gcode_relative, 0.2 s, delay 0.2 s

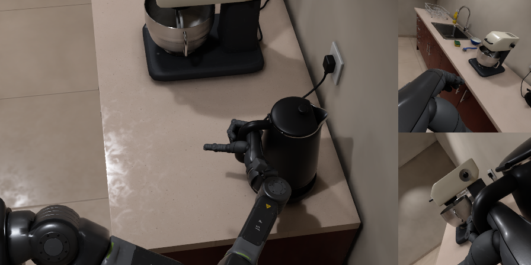R 355 -605 184, 65 74 -16, 76 -61 24, 32, tips 15 -12 123, 19 34 73, 5 34 71, -8 28 70, -15 26 75. L 388 23 384, -21 -77 -60, -97 24 2, 96, tips 15 12 123, 21 -106 124, 4 -106 125, -13 -107 122, -28 -104 102. Camera -610 -364 1445, 60 -12 -79, -15 -99 3

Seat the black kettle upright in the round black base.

T1 G91 G1 X-0.5 Y0.0 Z-0.3 A-0.2 B0.0 C0.0 S33.8
T1 M100 (index) 1.0 2.2 -4.2
